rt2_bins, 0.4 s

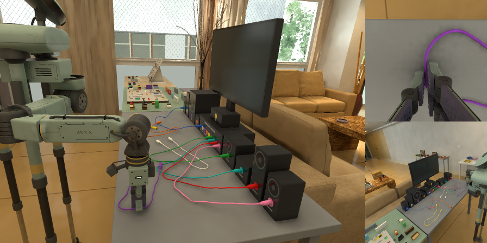R 497 -474 28, 0 1 -100, 0 100 1, 3. Base. Camera 481 -1053 487, 23 92 -32, 97 -23 4

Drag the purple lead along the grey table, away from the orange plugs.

0 128 124 125 128 128 128 255 128 128 128
